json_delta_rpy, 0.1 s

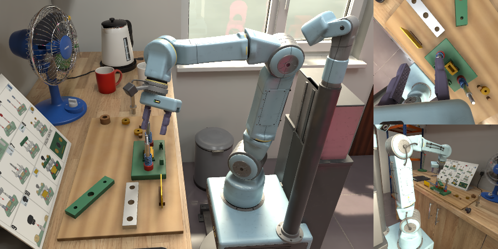R 398 145 180, 26 44 -86, 87 -50 1, 45. Base. Camera 358 889 664, -8 -84 -54, -100 8 1

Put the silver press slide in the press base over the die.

{"arm": {"position": {"x": 7.4, "y": 16.4, "z": -14.2}, "rotation": {"roll": -3.6, "pitch": 1.3, "yaw": 4.1}}}
